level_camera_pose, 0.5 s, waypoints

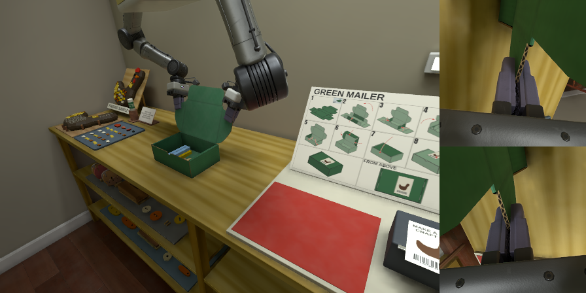R 16 299 817, -43 90 -8, 66 38 65, 2. L -211 300 1019, -3 89 -45, -60 -38 -70, 2. Base. Camera 478, -3 45 89, 100 7 0
R504575454457590492566538565002 L447575505497589455440462430002 B500500500

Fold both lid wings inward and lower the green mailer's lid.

R499573452467594499591532528000 L445573500503595468483469407000
